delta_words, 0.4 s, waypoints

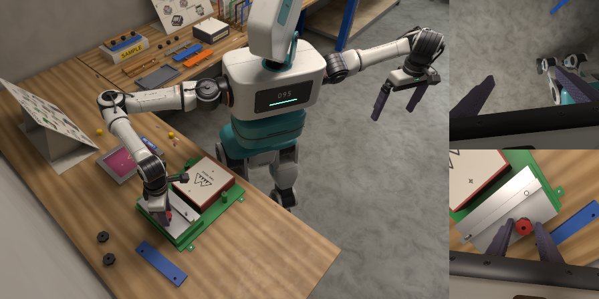R -217 941 534, 0 100 0, 3 0 -100, 45. L 555 737 806, 0 100 0, -96 0 -29, 128. Base. Camera 1026, -2 75 66, 100 2 0

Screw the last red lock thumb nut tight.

R near 1 ccw 51 L right 0
